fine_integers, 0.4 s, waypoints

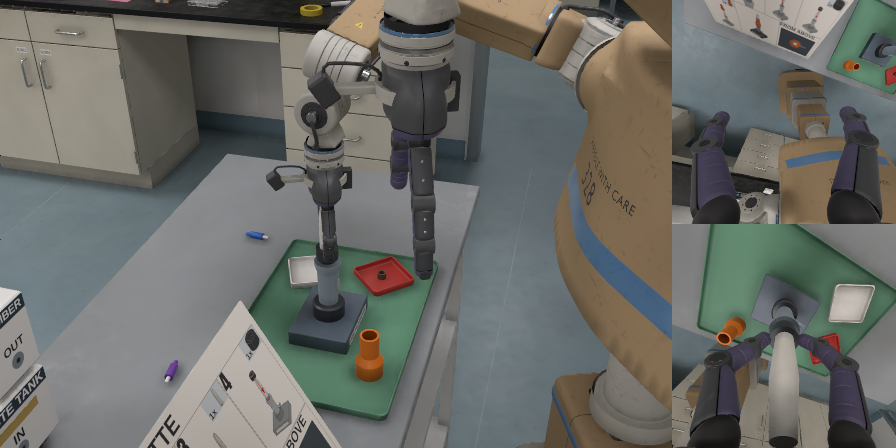R 427 -252 168, 0 1 -100, 4 -100 -1, 30, tips 0 -23 146, 0 23 146. L 369 177 481, 0 0 -100, 0 -100 0, 126, tips 0 75 146, 0 -74 147. Base. Camera 471 767 848, -5 -85 -53, -100 7 -2
42657,-25200,16802,-31329,-634,17,2962,0,-2313,14578,0,2309,14603,36943,17655,48135,-31408,-2,44,12610,0,7455,14602,0,-7407,14654,0,0,0

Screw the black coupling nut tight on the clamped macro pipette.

42649,-25202,16802,-28454,13077,51,1523,0,-1306,14195,0,747,14086,36948,17658,48136,-31416,-4,28,12610,0,7455,14602,0,-7408,14654,45,54,2
